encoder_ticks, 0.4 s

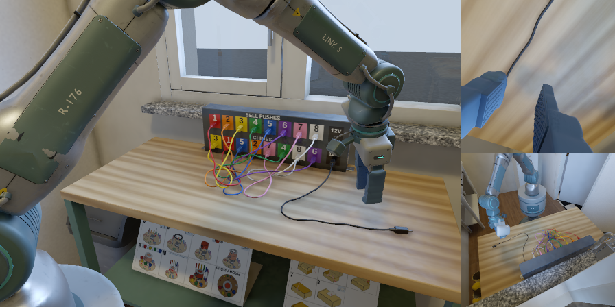R joints 25 36 87 11 43 18, 649 -256 101, 27 2 -96, 75 62 23, 34. Torso joints 67. Base. Camera -7 -451 460, 68 61 -40, 65 -76 -3
2336,2462,3041,2178,2534,2257,34,67,0,0,2048

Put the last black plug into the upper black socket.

2404,2442,3115,2189,2488,2284,34,67,0,0,2048
